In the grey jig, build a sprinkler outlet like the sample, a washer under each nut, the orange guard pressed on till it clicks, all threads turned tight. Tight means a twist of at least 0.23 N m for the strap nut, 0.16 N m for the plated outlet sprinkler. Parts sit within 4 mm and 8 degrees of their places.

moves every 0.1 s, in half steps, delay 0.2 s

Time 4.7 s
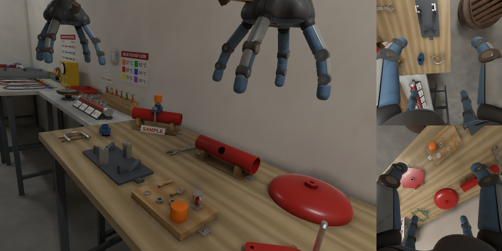C517 R543508366500600502562499578195t500390679i609500679m500609679r391500679e534454262 L404510450503600499489500401196t500610679i610500679m500390679r390500679e427450350

R496498498 L497500500
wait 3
Re502500509 Le501498504
hold
Re502496506 L496500498e504498505
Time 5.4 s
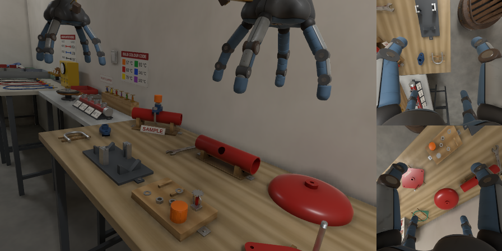C517 R543508366500600502562499578195t500390679i609500679m500609679r391500679e534454262 L404510450503600499489500401196t500610679i610500679m500390679r390500679e427450350

R497500500 Le502496506
Re502494506 Le501494504
Re502496506 Le504496505
Re502494506 Le504494505
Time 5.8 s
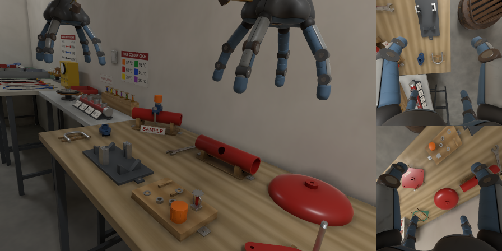C517 R543508366499600502562499578195t500390679i609500679m500609679r391500679e534453262 L404510450503600499489500401196t500610679i610500679m500390679r390500679e428448350

Re502492506 Le504492505
Re504492505 Le504492505
Re504492505 Le504490505
Re502492506 Le504492505
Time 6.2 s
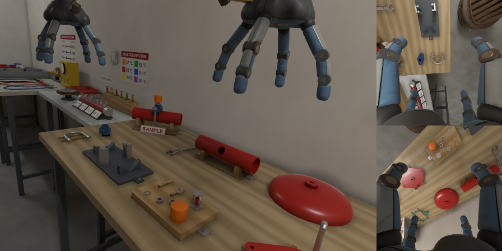C517 R543508366500600502562499578195t500390679i609500679m500609679r391500679e534450261 L404510450503600499489500401196t500610679i610500679m500390679r390500679e428446350

Re502490506 Le504490505
Re502488506 Le504488505
Re502486506 Le504486505
Re502486506 Le504486505
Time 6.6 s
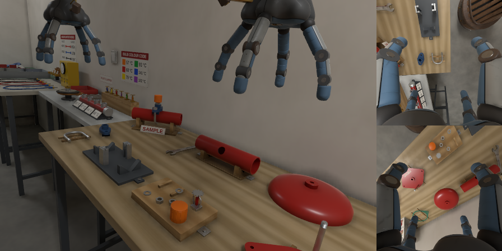C517 R543508366499600502562499579195t500390679i609500679m500609679r391500679e535447261 L404510450503600499489500401196t500610679i610500679m500390679r390500679e429443350

Re502486506 Le502486506
Re502490506 Le502488506
Re502490506 Le502488506
Re502486506 Le502488506
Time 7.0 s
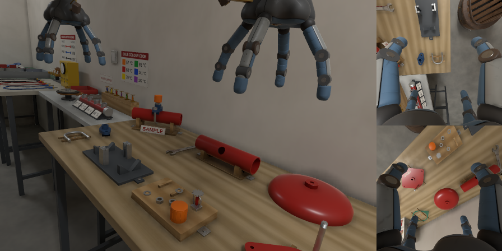C517 R543508366499600502562499578195t500390679i609500679m500609679r391500679e536443260 L404510450503600499489499401196t500610679i610500679m500390679r390500679e430439350

Re502486506 Le502488506
Re502486506 Le502486506
Re500484507 Le502484506
Re500484507 Le500482507
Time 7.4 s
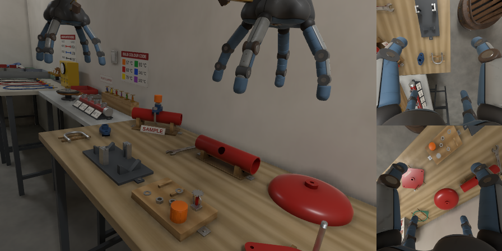C517 R543508366499600502562499578195t500390679i609500679m500609679r391500679e536440260 L404510450503600499489499401196t500610679i610500679m500390679r390500679e431435351

Re500486507 Le500484507
Re500484507 Le502484506
Re499484508 Le502484506
Re499484508 Le500484507
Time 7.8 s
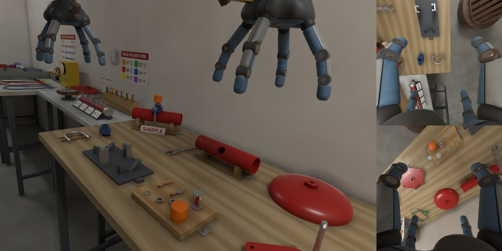C517 R543508366499600502562499578195t500390679i609500679m500609679r391500679e537435260 L404510450503600499489499401196t500610679i610500679m500390679r390500679e431430351

Re499482508 Le499484506
Re499484508 Le499484506
Re499484508 Le500484507
Re498484511 Le498488507
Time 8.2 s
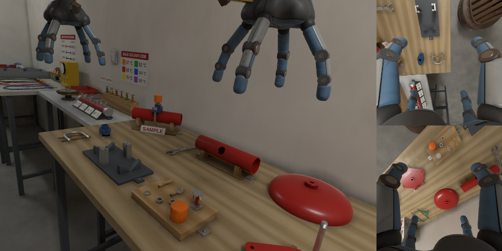C517 R543508366499600502562499578195t500390679i609500679m500609679r391500679e537431260 L404510450503600499489499401196t500610679i610500679m500390679r390500679e431426352

Re497486510 Le498486507
Re497484510 Le498482507
Re497484510 Le498484507
Re497486510 Le498486507
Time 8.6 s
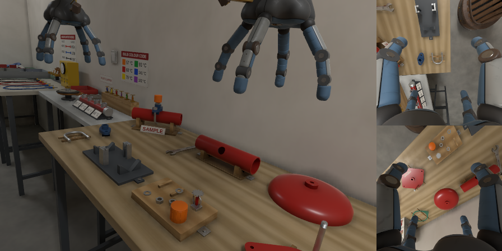C517 R543508366499600502562499578195t500390679i609500679m500609679r391500679e536426261 L404510450503600499489499401196t500610679i610500679m500390679r390500679e431422352

Re497488510 Le498488507
Re497490510 Le496490505
Re496488511 Le496490505
Re496484511 Le495486506
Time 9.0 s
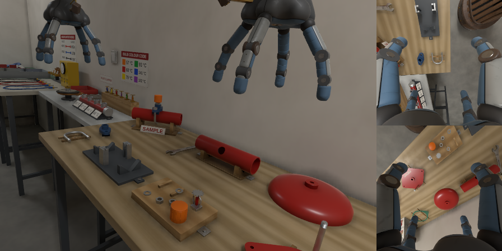C517 R543508366499600502562499578195t500390679i609500679m500609679r391500679e536422261 L404510450503600499489499401196t500610679i610500679m500390679r390500679e431418353

Re496482511 Le494484509
Re497484512 Le494484509
Re496488511 Le495488506
Re494488512 Le495486506
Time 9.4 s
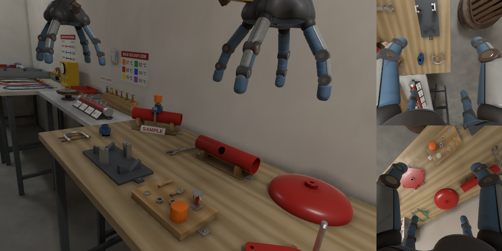C517 R543508366499600502562499578195t500390679i609500679m500609679r391500679e535418262 L404510450503600499489499401196t500610679i610500679m500390679r390500679e430414353

Re494486512 Le493486508
Re496490511 Le495490506
Re496492511 Le495492506
Re496492511 Le495492506
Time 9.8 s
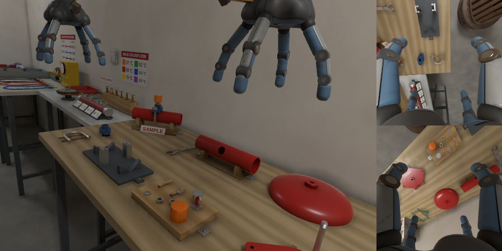C517 R543508366499600502562499578195t500390679i609500679m500609679r391500679e535414263 L404510450503600499489499401196t500610679i610500679m500390679r390500679e429410354

L497496500
Re497494510 Le495494506
R496496498
Re496494511 Le495494506
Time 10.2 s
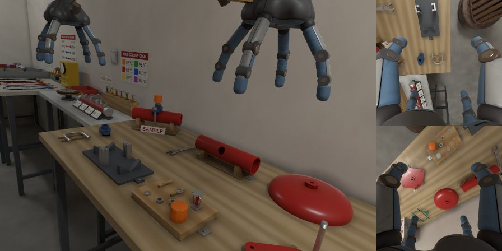C517 R543508366499600502562499578195t500390679i609500679m500609679r391500679e534412263 L404510450503600499489500401196t500610679i610500679m500390679r390500679e429408355

hold
R497494500
Re498500511 Le496500505
hold
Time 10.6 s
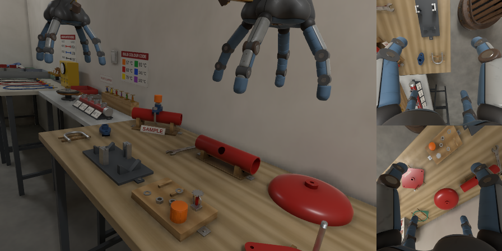C517 R543508366499600502562499578195t500390679i609500679m500609679r391500679e534411264 L404510450503600499489499401196t500610679i610500679m500390679r390500679e428407355

hold
hold
hold
B501501499
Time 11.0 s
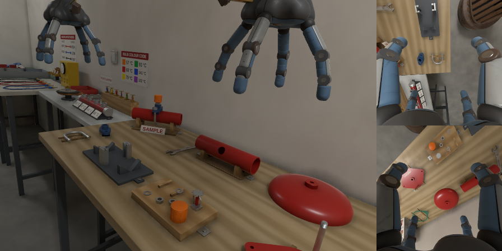C517 R543508366499600502562499578195t500390679i609500679m500609679r391500679e533410264 L404510450503600499489500401196t500610679i610500679m500390679r390500679e428406355

B505504496
B512509490
L497500502 B519515484
B526521479
B531525476
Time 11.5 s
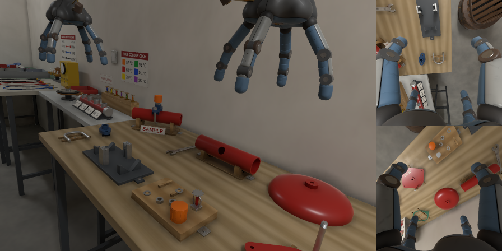C517 R544508366500600502563499578195t500390679i609500679m500609679r391500679e533410264 L407509452503600500488500401196t500610679i610500679m500390679r390500679e429406357

B535527473
B537529470
B538529469
B536528470
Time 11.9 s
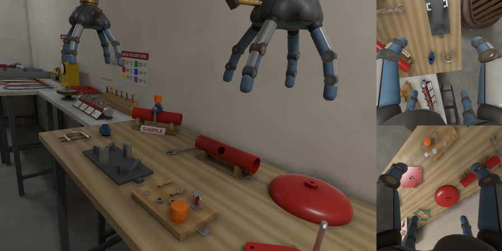C517 R549508370500600502569499573195t500390679i609500679m500609679r391500679e531410269 L419510466503600499481500402196t500610679i610500679m500390679r390500679e434407370

B533525473
B529522476
B524518481
B517514486
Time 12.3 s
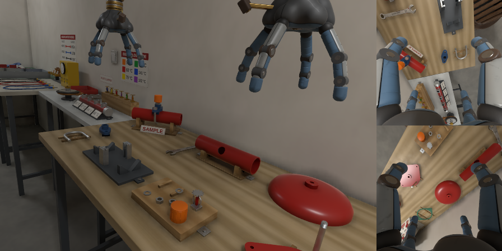C517 R556508373500600502575499566195t500390679i609500679m500609679r391500679e529410273 L436510480502600499471499404196t500610679i610500679m500390679r390500679e442406382

B510509491
hold
hold
hold
